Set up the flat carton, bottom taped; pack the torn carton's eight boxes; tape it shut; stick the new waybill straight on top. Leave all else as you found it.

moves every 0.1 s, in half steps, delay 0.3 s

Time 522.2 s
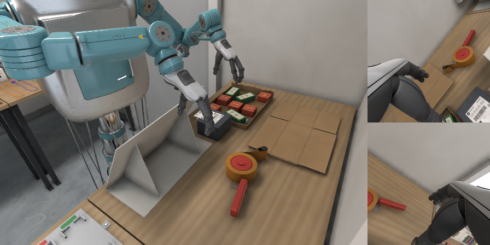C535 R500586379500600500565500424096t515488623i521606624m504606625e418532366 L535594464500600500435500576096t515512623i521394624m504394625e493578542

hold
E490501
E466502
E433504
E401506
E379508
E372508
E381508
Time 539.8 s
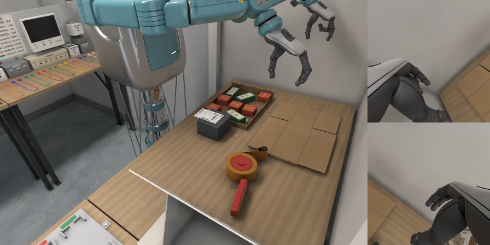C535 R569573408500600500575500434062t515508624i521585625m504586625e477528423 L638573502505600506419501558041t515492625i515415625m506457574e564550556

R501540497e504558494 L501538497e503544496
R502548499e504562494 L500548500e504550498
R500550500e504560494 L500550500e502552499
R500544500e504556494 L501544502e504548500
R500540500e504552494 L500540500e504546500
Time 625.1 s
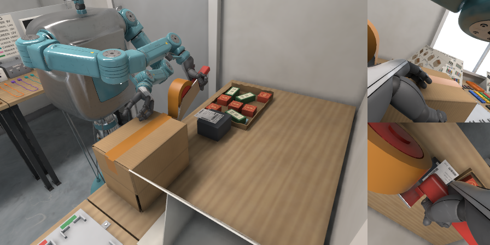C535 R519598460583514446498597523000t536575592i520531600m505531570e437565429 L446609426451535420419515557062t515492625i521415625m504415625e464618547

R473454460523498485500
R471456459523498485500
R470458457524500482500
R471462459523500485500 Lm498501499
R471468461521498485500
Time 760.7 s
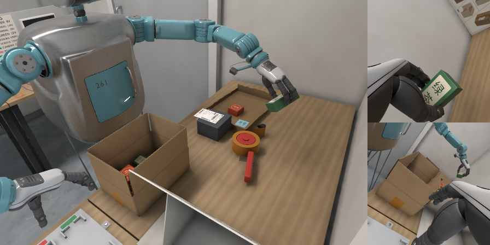C535 R423610335511598515568481571096t515488623i521606624m504606625e347578348 L575598421544589484468532589043t515482624i521425625m504425625e518563518

L402430401478530494500
L394436407479530496500
L384440415482532499500
L376448426485534500500
L366454434489538500500
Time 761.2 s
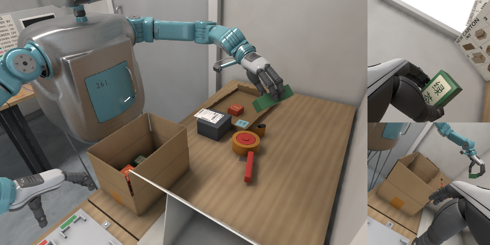C535 R423610335511598515568481571096t515488623i521606624m504606625e347578348 L552579392542579455490553584043t515482624i521425625m504425625e518562506

L360464444495540502500e492472458
L354474455497540503500t500484497i500510498e491472460
L350484467499540503500e490478463
L348500482510542502500
L346514493521544502500
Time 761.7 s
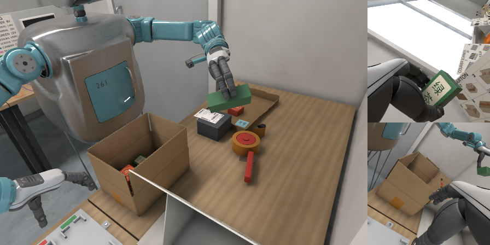C535 R423610335511598515568481571096t515488623i521606624m504606625e347578348 L517566373523574436516562577043t515482624i521425625m504425625e517559495

L350528511527544501500
L357544528530542500500
L370562548545536493500
L388574562559530485500e474462455
L417584580568520475500
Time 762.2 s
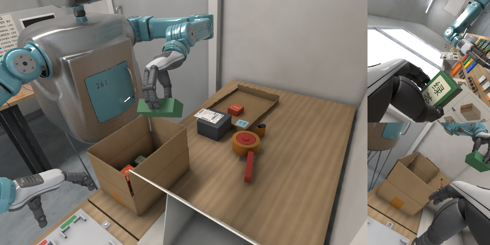C535 R423610335511598515568481571096t515488623i521606624m504606625e347578348 L480569371500581442542553574042t514482624i521425625m504424626e513551484

L446588591567510468500
L476580589556502469500
L493566578546498471500
L501550561533496477500
L502536545523496483500e486478489
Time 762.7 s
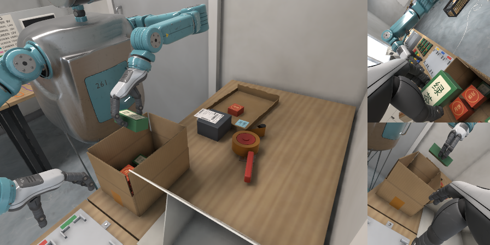C535 R423610335511598515568481571096t515488623i521606624m504606625e347578348 L454591393509599494564499577042t514482624i521425625m504424626e507542474

L503520523513498490500e490484493
L501506508e496498495
Le499502498
Lt502484497m500506498
L499504498
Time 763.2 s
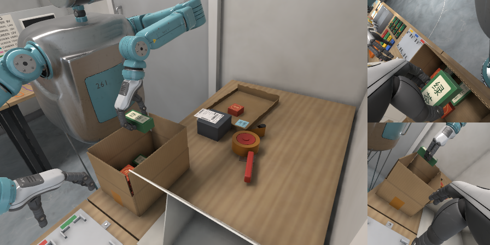C535 R423610335511598515568481571096t515488623i521606624m504606625e347578348 L454602406525595517559471575042t514482624i521425625m504424626e503537470

L499520498
L499540498
L499558498
L499572498
L500588500e499544487
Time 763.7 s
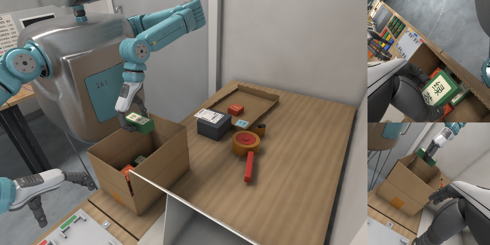C535 R423610335511598515568481571096t515488623i521606624m504606625e347578348 L454604406525595517559471575042t515482624i521425625m504425625e503538470

L498598501e496548486
L495596502
L492586506
L492572506
L495560504
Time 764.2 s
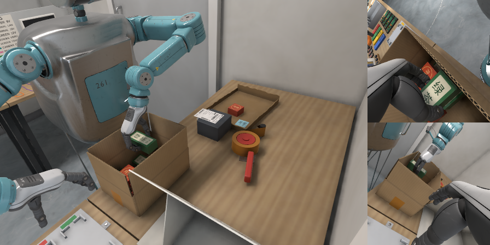C535 R423610335511598515568481571096t515488623i521606624m504606625e347578348 L454626406525595518559471575042t515482624i521425625m504424625e503549467

L499544503
L500530500
L500514500
L500506500
hold
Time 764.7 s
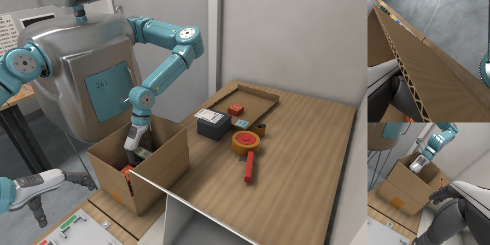C535 R423610335511598515568481571096t515488623i521606624m504606625e347578348 L453643407525595517559471575042t515482624i521425625m504424625e501560465

hold
Lt501488499i500507499m500504499
Lt500496500i500503500m500501500
Lt500501500i500499500m500499500
Lt500501500i500499500m500499500
Lt500501500i500498500m500498500
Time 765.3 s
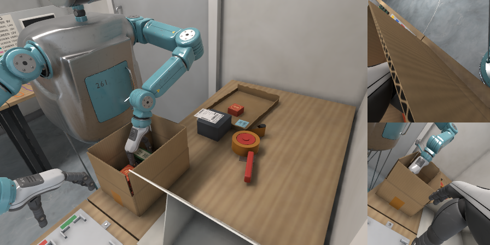C535 R423610335511598515568481571096t515488623i521606624m504606625e347578348 L453644407525595517559471575043t515482624i521424625m504424625e501562465

Lt500502500i500498500m500498500
Lt500505500i500495500m500494500
Lt500506500i500494500m500492500
Lm500492500
Lm500494499
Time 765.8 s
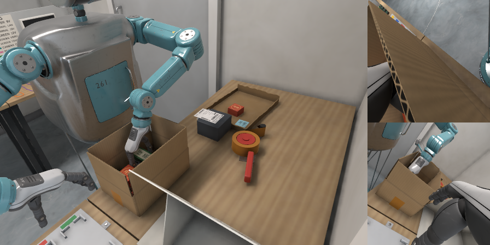C535 R423610335511598515568481571096t515488623i521606624m504606625e347578348 L453644407525595517559471575047t515485625i521422625m504422626e501562464

L500496500
L500474500e502478499
L500448500m500501500e505460502
L500420500m500503501e508446508
L500398500e507438512
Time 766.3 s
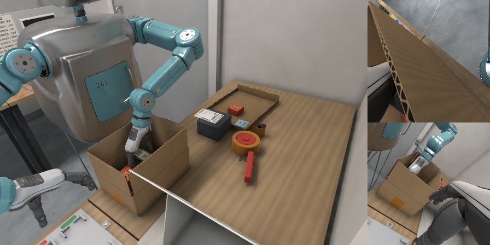C535 R423610335511598515568481571096t515488623i521606624m504606625e347578348 L453644407525595517559471575061t515490625i521416625m504413625e501561465

L500372500e505424515
L503360501496498502500e507422525
L523382503475492509500
L546418506451484517500
L568454510431476526500
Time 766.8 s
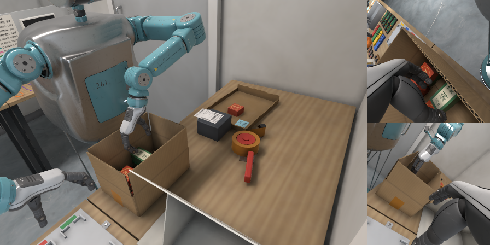C535 R423610335511598515568481571096t515488623i521606624m504606625e347578348 L453621407525595517559471575060t515491625i521416625m504415626e503547467

L576476515420474531500
L580486524420478526500
L583486529423482519500
L575490532433484512500
L565498533445490504500
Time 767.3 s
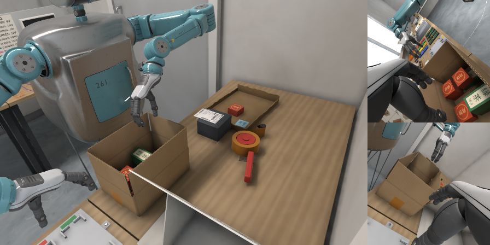C535 R423610335511598515568481571096t515488623i521606624m504606625e347578348 L465601407509596473547519586060t515491625i521416625m504415626e517549497

L558500532454492500500
L555502531456494500500
L559504535457494497500
L571510547458496490500
L580514559458498484500
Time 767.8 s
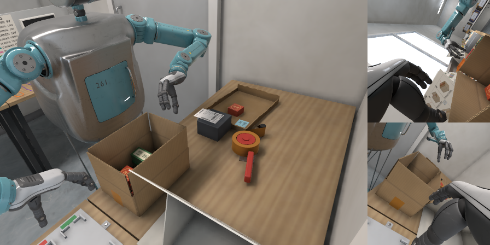C535 R423610335511598515568481571096t515488623i521606624m504606625e347578348 L483596413507568427534568565060t515491625i521416625m504415626e512579532

L589520568460500478500
L601532585471504469500
L611544600485508461500
L611554609505510456500
L604562612528512459500
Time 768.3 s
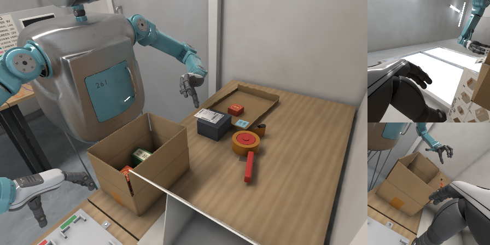C535 R423610335511598515568481571096t515488623i521606624m504606625e347578348 L502596426513535407541583537060t515491625i521416625m504415626e495598548

L597568611548514466500
L591570613565512474500
L586570615578508483500
L580566618586502493500
L572560615591496504500
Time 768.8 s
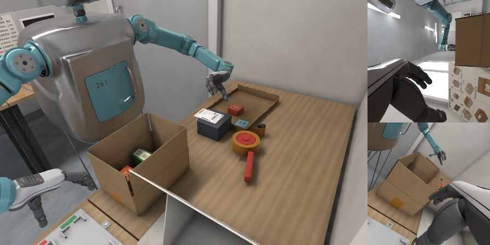C535 R423610335511598515568481571096t515488623i521606624m504606625e347578348 L527608450515536408569563536060t515491625i521416625m504415626e497586556

L563554610588492512500
L552550593578490514500
L539548575565492513500
L523548547541494508500
L510546524521498504500
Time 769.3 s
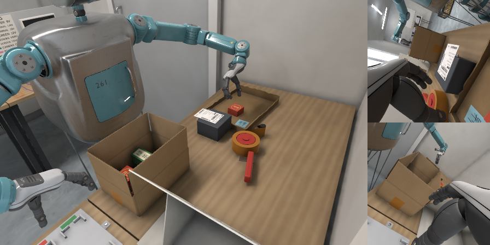C535 R423610335511598515568481571096t515488623i521606624m504606625e347578348 L550627485515590459574518565060t515491625i521416625m504415626e504574553

L502532510
hold
hold
hold
L501520502t500503500i500497500m500497500
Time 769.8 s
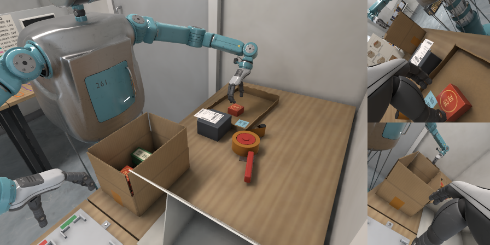C535 R423610335511598515568481571096t515488623i521606624m504606625e347578348 L555638497510599490571500570060t515491625i521416625m504415626e509576545

L500540500
L499556498
L497558499
L498550501
L500536500
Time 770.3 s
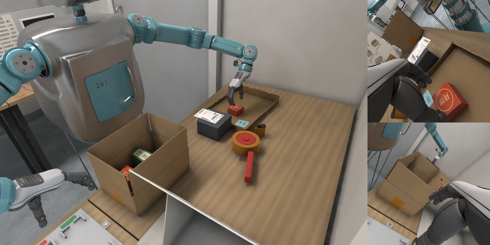C535 R423610335511598515568481571096t515488623i521606624m504606625e347578348 L555642497510599490571500570064t515493625i521414625m504413626e509577544

L500520500
hold
hold
hold
Lt500496500i500505500m500505500
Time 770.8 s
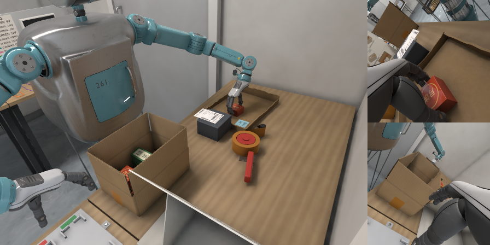C535 R423610335511598515568481571096t515488623i521606624m504606625e347578348 L555653497510599490571500570065t515493625i521413625m504413626e509582539

hold
Lt500496500i500505500m500505500
Lt500496500i500505500m500505500
Lt500496500i500505500m500505500
Lt500501500i499500500m500502500
Lt500495500i500503500
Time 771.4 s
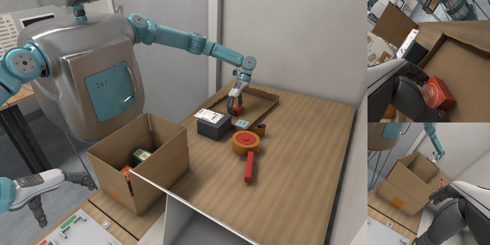C535 R423610335511598515568481571096t515488623i521606624m504606625e347578348 L555653497510599490571500570058t515490625i521418625m504417626e509582539

Lt501488499i500506499m500503499
Lt501483498i500510499m500505499
hold
L500488500t501483498i500511499m500507499
L500470500
L500448496496500500500
L496432486490500498500
L489430465473498492500
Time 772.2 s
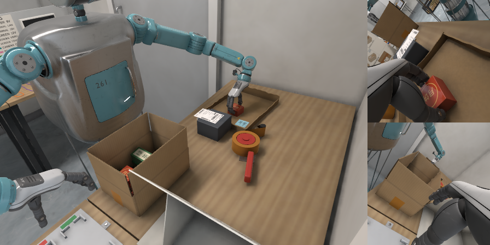C535 R423610335511598515568481571096t515488623i521606624m504606625e347578348 L555653497510599490571500570053t515488624i521420625m504420626e509582540

L482436434445494485500
L474442411426492480500
L471438399415486481500
L468432392414480483500
L463424390414472488500
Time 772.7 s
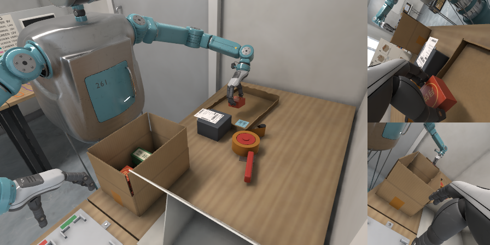C535 R423610335511598515568481571096t515488623i521606624m504606625e347578348 L553637488516594470570510570053t515488624i522420626m504420626e506577550

L457418388420464496500e461554515
L450416386430458509500e455578498
L441418386446458521500
L430422386465460535500
L418432383490468542500
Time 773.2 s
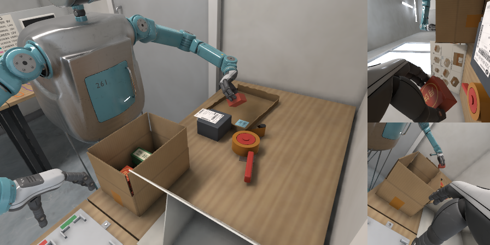C535 R423610335511598515568481571096t515488623i521606624m504606625e347578348 L545616458539548421560552561053t516488624i522420626m504420626e496585559

L405448382514482546500
L398464392532498543500e574478420
L395482406545512533500e588452407
L395494415552524525500t499483498e586440392
L393502420559534520500
